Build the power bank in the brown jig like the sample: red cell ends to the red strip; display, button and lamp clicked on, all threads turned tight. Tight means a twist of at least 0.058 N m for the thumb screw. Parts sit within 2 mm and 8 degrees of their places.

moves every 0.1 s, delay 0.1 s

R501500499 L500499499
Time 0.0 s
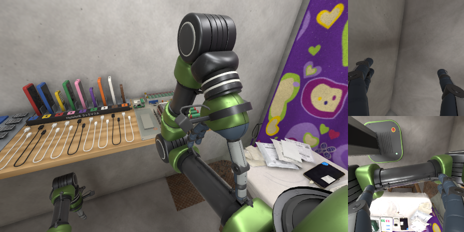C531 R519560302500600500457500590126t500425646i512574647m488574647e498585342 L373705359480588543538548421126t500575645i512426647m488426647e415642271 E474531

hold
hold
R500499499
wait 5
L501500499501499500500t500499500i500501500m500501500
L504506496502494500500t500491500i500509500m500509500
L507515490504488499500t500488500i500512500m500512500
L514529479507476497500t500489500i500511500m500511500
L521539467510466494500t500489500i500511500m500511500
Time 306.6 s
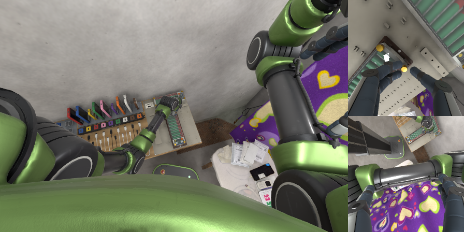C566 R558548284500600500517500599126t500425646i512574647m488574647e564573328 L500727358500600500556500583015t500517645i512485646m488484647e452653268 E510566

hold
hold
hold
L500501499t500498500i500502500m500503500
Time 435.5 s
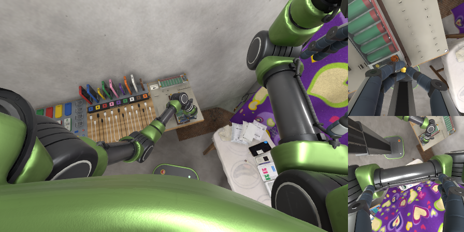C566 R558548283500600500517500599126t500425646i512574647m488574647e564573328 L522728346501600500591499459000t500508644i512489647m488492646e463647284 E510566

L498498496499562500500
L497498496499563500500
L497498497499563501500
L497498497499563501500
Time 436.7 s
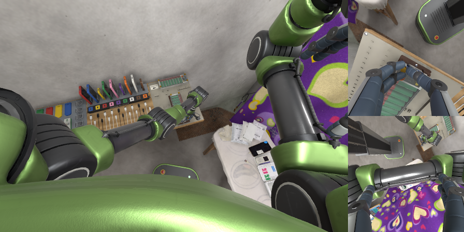C566 R558548283500600500517500599126t500425646i512574647m488574647e564573328 L520728346500600499414499449000t500508644i512490646m488493646e483634296 E510566

L498499501501557500500
L499499500501550500500
L499499500501538500500
L500499499501526500500
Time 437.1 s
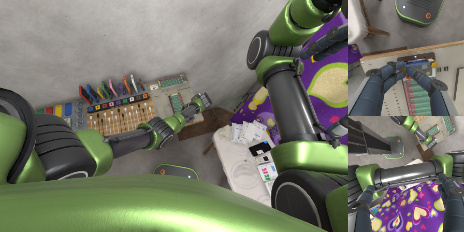C566 R558548283500600500517500599126t500425646i512574647m488574647e564573328 L520728347500600499401500510000t500508644i512491646m488493646e480640288 E510566

L500499499501514500500
hold
hold
hold
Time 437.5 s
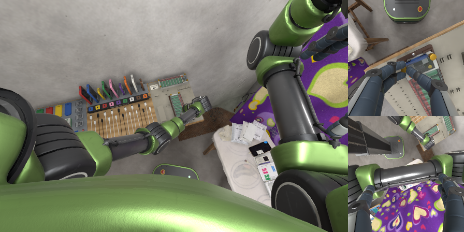C566 R558548283500600500517500599126t500425646i512574647m488574647e564573328 L520728347500600499404500527000t500509644i512491646m488493646e479642286 E510566

L499500499i500506498
L499500499501499500500t500497499i500503499m500501499
L499497498501489500500t500503500i500498500m500495500
L498494498501477501500t500507501i500494500m500492500
L498492497500462501500t500507501i500494500m500492501
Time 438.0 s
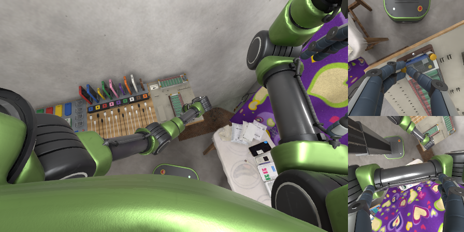C566 R558548283500600500517500599126t500425646i512574647m488574647e564573328 L520728347500600500401500517006t500512645i512489646m488489646e479641288 E510566

L498491497500450501500i500494501m500493501
L499493497500441501500i500498500m500497500
L499495497500437501500m500499500
L500497497500435501500
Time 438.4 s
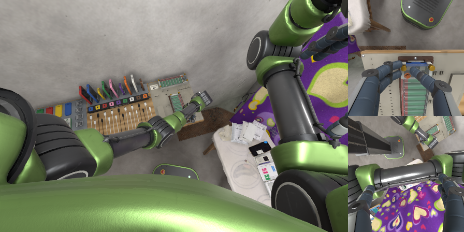C566 R558548283500600500517500599126t500425646i512574647m488574647e564573329 L520726346499600500407499464015t500517645i512484647m488484647e482636296 E510566

L500498497499434500500
L501498497499433500500
L501498497499433500500
L501499497500433500500
